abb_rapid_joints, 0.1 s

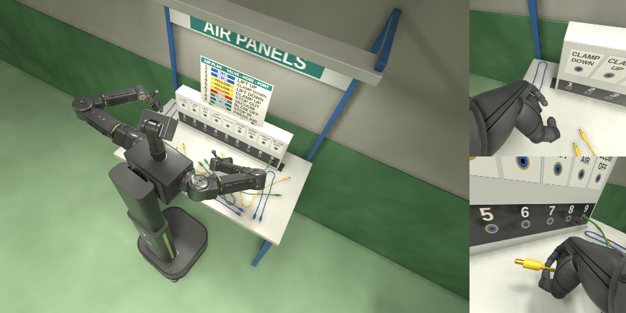R joints 77 37 -118 122 11 -80 160, 471 -92 858, 35 42 -84, 77 -64 0, 0, tips 14 30 90, 16 44 92, 5 38 52, -8 36 47, -19 35 43. L joints 56 104 -57 126 90 -58 87, 405 373 1052, 10 -61 -78, -64 -64 42, 14, tips 14 -21 90, 14 -58 92, 5 -37 62, -8 -34 55, -18 -33 50. Torso joints 743. Base. Camera -328 -570 2212, 52 27 -81, 58 -81 10
T_ROB_R: MoveAbsJ [76.7,37.2,-118.1,122.0,11.2,-80.0,159.7], vmax, fine, tool0;
T_ROB_R: g_MoveTo 0.0;
T_ROB_R: Set_thumb [14.3,29.7,90.3];
T_ROB_R: Set_index [15.9,43.8,91.6];
T_ROB_R: Set_middle [5.4,38.2,52.2];
T_ROB_R: Set_ring [-8.3,36.2,46.6];
T_ROB_R: Set_little [-18.7,35.0,42.8];
T_ROB_L: MoveAbsJ [56.5,104.2,-56.9,126.0,90.0,-57.7,86.8], vmax, fine, tool0;
T_ROB_L: g_MoveTo 13.6;
T_ROB_L: Set_thumb [14.1,-21.1,90.5];
T_ROB_L: Set_index [14.1,-58.0,91.8];
T_ROB_L: Set_middle [5.5,-36.6,62.1];
T_ROB_L: Set_ring [-8.3,-33.8,55.3];
T_ROB_L: Set_little [-18.0,-32.6,50.3];
Set_torso [742.6];
Set_base [0.0,0.0,0.0];

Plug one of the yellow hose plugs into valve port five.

T_ROB_R: MoveAbsJ [68.6,34.9,-115.4,116.6,5.5,-78.0,157.8], vmax, fine, tool0;
T_ROB_R: Set_thumb [17.3,48.7,78.7];
T_ROB_R: Set_index [19.9,26.3,78.1];
T_ROB_R: Set_middle [5.4,38.3,52.2];
T_ROB_R: Set_ring [-8.3,36.3,46.5];
T_ROB_R: Set_little [-18.5,35.0,43.0];
T_ROB_L: MoveAbsJ [56.5,104.3,-56.9,126.1,90.1,-57.6,86.8], vmax, fine, tool0;
T_ROB_L: g_MoveTo 13.9;
T_ROB_L: Set_thumb [14.2,-20.5,90.0];
T_ROB_L: Set_index [13.7,-58.3,91.9];
T_ROB_L: Set_middle [5.4,-36.5,61.3];
T_ROB_L: Set_ring [-8.4,-34.0,55.7];
T_ROB_L: Set_little [-17.4,-32.7,50.1];
Set_base [0.1,-0.1,0.0];
